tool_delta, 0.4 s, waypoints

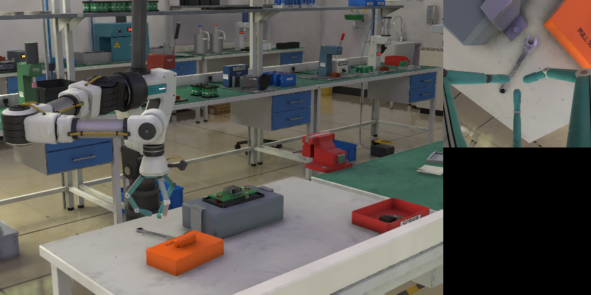R -193 627 1692, 1 100 0, -51 0 -86, 27, tips 0 -22 167, 17 10 167, -16 9 167. Base. Camera 671, 0 23 97, 100 1 0

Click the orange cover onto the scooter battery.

R642569473500500518517t500493500i507504500m492505500
